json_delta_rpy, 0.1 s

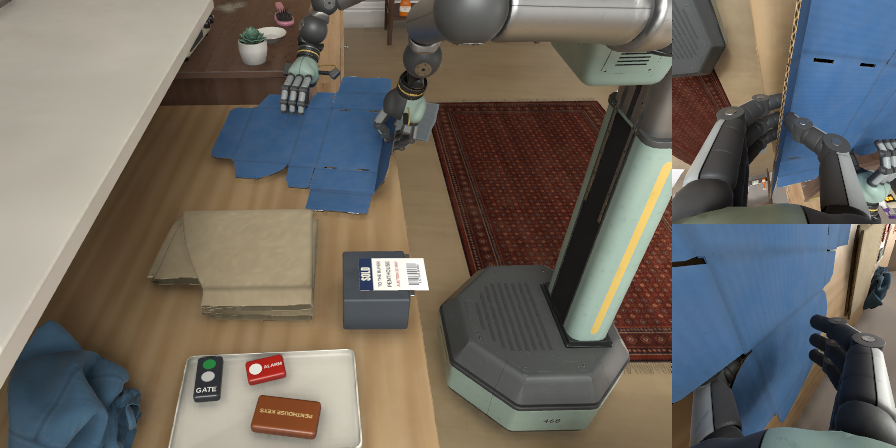R 706 -175 58, 19 70 -68, 17 66 73, 59, tips 0 -39 145, 23 38 147, 0 38 147, -23 38 146. L 475 -1 81, 19 -28 -94, 97 -8 22, 0, tips 0 7 143, 23 -7 145, 0 -8 145, -23 -9 146. Base. Camera 601 1086 721, 0 -77 -64, -100 1 -1

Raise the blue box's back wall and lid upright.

{"right": {"position": {"x": -0.2, "y": -1.1, "z": -0.7}, "grip": 0.46, "thumb": {"thumb_x": 0.0, "thumb_y": 3.8, "thumb_z": 0.0}, "index": {"index_x": 0.0, "index_y": -1.0, "index_z": 0.0}, "middle": {"middle_x": 0.0, "middle_y": -1.0, "middle_z": 0.0}, "ring": {"ring_x": 0.0, "ring_y": -1.0, "ring_z": 0.0}}, "left": {"position": {"x": -0.7, "y": -4.1, "z": -6.0}, "rotation": {"roll": 3.4, "pitch": -0.6, "yaw": 0.2}, "thumb": {"thumb_x": 0.0, "thumb_y": 3.7, "thumb_z": 2.6}, "index": {"index_x": 0.0, "index_y": -1.4, "index_z": 0.7}, "middle": {"middle_x": 0.0, "middle_y": -1.7, "middle_z": 0.6}, "ring": {"ring_x": 0.0, "ring_y": -3.1, "ring_z": 2.2}}}
